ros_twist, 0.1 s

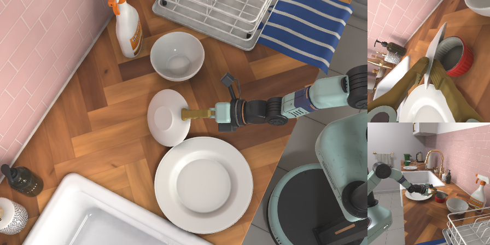R 263 469 1010, 40 85 -35, 20 -45 -87, 1. Camera -141 561 1992, 36 -7 -93, -30 -95 -5

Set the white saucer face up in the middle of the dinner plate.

twist: {linear: {x: -0.004, y: 0.045, z: 0.090}, angular: {x: 0.00, y: 0.00, z: 0.00}}
gripper: {position: 0.000}
